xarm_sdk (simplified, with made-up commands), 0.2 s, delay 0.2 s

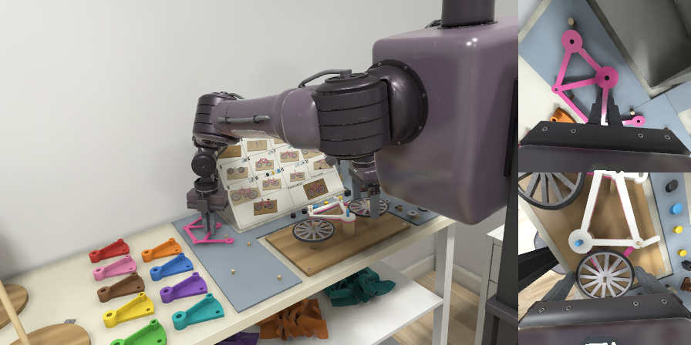R 367 -94 872, -1 0 -100, 92 -39 0, 110. L 639 261 825, 2 11 -99, -71 -70 -9, 9. Base. Camera -305 587 1376, 81 -44 -37, -52 -84 -13
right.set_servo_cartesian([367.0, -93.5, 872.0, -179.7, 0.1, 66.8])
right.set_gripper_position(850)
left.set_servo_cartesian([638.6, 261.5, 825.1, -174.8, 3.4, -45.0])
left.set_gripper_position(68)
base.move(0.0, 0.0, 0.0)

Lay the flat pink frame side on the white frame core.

right.set_servo_cartesian([373.8, -76.7, 877.7, -179.8, 0.1, 66.8])
left.set_servo_cartesian([639.0, 262.1, 844.5, -174.8, 3.3, -44.9])
left.set_gripper_position(0)
